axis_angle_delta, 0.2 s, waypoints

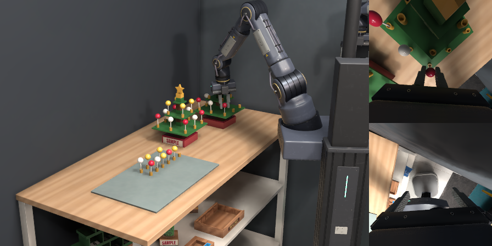R 358 -119 360, 0 0 -100, 0 -100 0, 110. L 362 463 128, 10 -8 -99, 19 -98 10, 23. Base. Camera -2098 464 962, 93 7 -35, 8 -100 0

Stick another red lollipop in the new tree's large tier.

right position: 0.0 0.0 0.0; rotation: 0.00 -1.00 -0.03 0.1
left position: 0.0 0.0 0.0; gripper: 3.7
base: 0.0 0.0 0.0
